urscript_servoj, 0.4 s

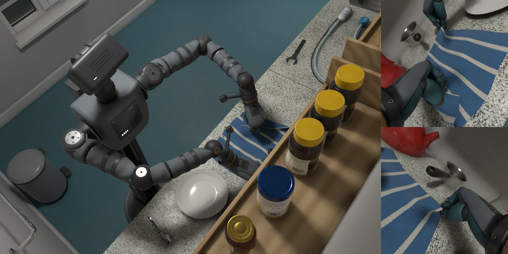R joints 84 -7 -95 62 -135 56 -113, 561 164 960, 16 10 -98, 94 30 18, 0, tips 16 46 124, 23 52 126, 6 44 124, -13 47 121, -28 49 110. L joints 51 82 -55 101 91 -57 -14, 428 341 945, -9 5 -99, -87 48 11, 0, tips 21 -45 80, 17 -48 125, 6 -44 74, -10 -40 66, -22 -38 60. Torso joints 750. Camera 866 -317 2136, -45 36 -82, 76 64 -14
servoj([1.4708, -0.1205, -1.6496, 1.0787, -2.3560, 0.9820, -1.9649]) # right
rq_move(255) # right
set_thumb([0.016, 0.046, 0.124]) # right
set_index([0.023, 0.052, 0.126]) # right
set_middle([0.006, 0.044, 0.124]) # right
set_ring([-0.013, 0.047, 0.121]) # right
set_little([-0.028, 0.049, 0.110]) # right
servoj([0.8895, 1.4297, -0.9561, 1.7601, 1.5969, -0.9981, -0.2437]) # left
rq_move(255) # left
set_thumb([0.021, -0.045, 0.080]) # left
set_index([0.017, -0.048, 0.125]) # left
set_middle([0.006, -0.044, 0.074]) # left
set_ring([-0.010, -0.040, 0.066]) # left
set_little([-0.022, -0.038, 0.060]) # left
set_torso([0.750])

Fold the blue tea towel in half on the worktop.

servoj([1.4704, -0.1206, -1.6497, 1.0778, -2.3564, 0.9811, -1.9651]) # right
set_thumb([0.020, 0.079, 0.104]) # right
set_index([0.018, 0.028, 0.115]) # right
set_middle([0.005, 0.037, 0.120]) # right
servoj([0.8815, 1.4341, -0.9590, 1.7606, 1.5994, -0.9874, -0.2483]) # left
set_thumb([0.021, -0.044, 0.080]) # left
set_little([-0.022, -0.038, 0.061]) # left
